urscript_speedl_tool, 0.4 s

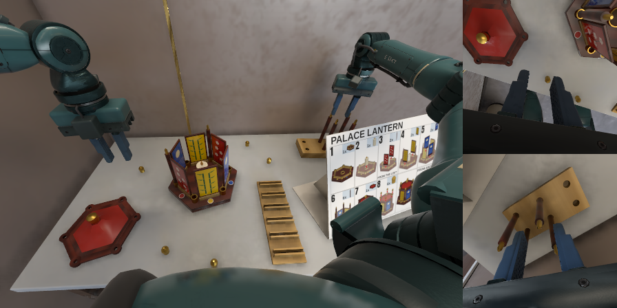R 393 320 572, 0 100 -1, -94 0 34, 34. L -251 267 288, -1 100 -1, 99 1 17, 28. Base. Head -28 43. Camera 527, 0 68 74, 100 0 0

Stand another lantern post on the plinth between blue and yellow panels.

speedl(in_tool([0.000, -0.001, 0.009, 0.00, 0.00, 0.00]), a=5) # right
rq_move(177) # right
speedl(in_tool([0.000, 0.000, 0.000, 0.00, 0.00, 0.00]), a=5) # left
rq_move(191) # left
set_base([0.000, 0.000, 0.000])
set_head([0.00, 0.00])
